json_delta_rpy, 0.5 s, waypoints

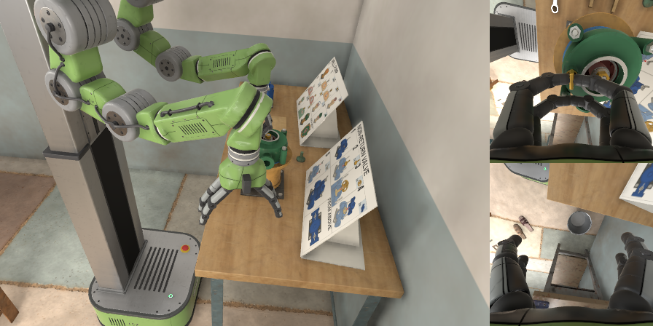R 445 -360 307, 0 -1 -100, 96 28 0, 126, tips 18 -82 142, 18 82 142, -18 82 142, -18 -82 142. L 445 69 228, 1 -7 -100, 99 16 0, 1, tips 18 8 130, 18 -9 130, -18 -6 129, -18 4 129. Base. Camera 483 -854 836, -5 78 -62, 99 11 5

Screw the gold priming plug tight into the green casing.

{"right": {"position": {"x": 0.4, "y": 0.0, "z": -0.2}, "rotation": {"roll": -0.1, "pitch": 0.0, "yaw": 0.0}, "thumb": {"thumb_x": 0.0, "thumb_y": -0.5, "thumb_z": -0.5}, "index": {"index_x": 0.0, "index_y": -0.2, "index_z": 0.1}, "middle": {"middle_x": 0.0, "middle_y": -0.1, "middle_z": 0.1}, "ring": {"ring_x": 0.0, "ring_y": 0.0, "ring_z": 0.1}}, "left": {"position": {"x": -15.7, "y": 6.5, "z": 0.6}, "rotation": {"roll": -0.1, "pitch": -0.1, "yaw": -59.8}, "thumb": {"thumb_x": 0.4, "thumb_y": -16.8, "thumb_z": -12.6}, "index": {"index_x": 0.0, "index_y": 25.9, "index_z": -19.6}, "middle": {"middle_x": 0.0, "middle_y": 23.0, "middle_z": -18.8}, "ring": {"ring_x": 0.0, "ring_y": -23.8, "ring_z": -19.1}}}
